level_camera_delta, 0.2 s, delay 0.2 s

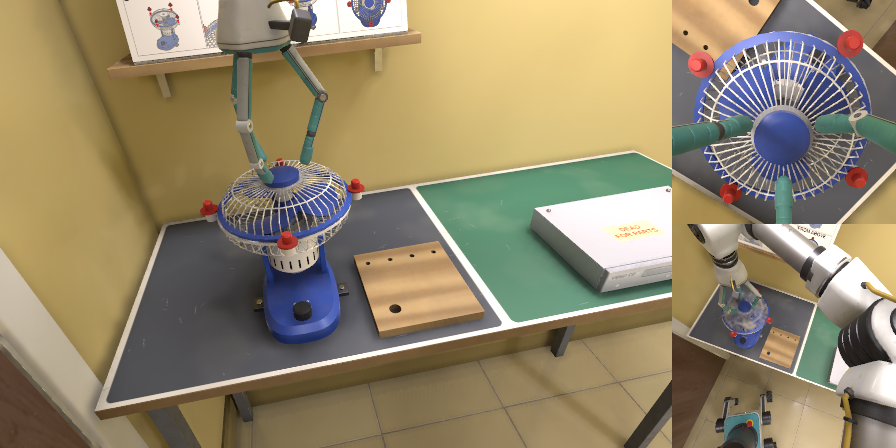R -97 220 475, 0 100 0, -96 0 -28, 60, tips 0 -37 199, 32 18 199, -31 18 199. Base. Camera 454, -4 57 82, 100 8 0

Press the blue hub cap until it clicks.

R501516502501500500501t500500500i500500500m500500500 B500500500
